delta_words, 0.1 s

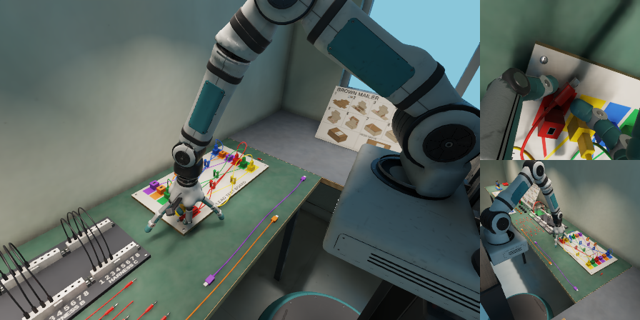R -136 579 557, -11 99 4, -36 -7 93, 88, tips 0 -17 146, 111 -36 130, 8 19 142, -69 95 129, -110 -36 131. Base. Camera 1367, 4 54 84, 100 -7 0

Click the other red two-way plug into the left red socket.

R right 0 open 8t500489505i500501500m500501500r500500500l498499498
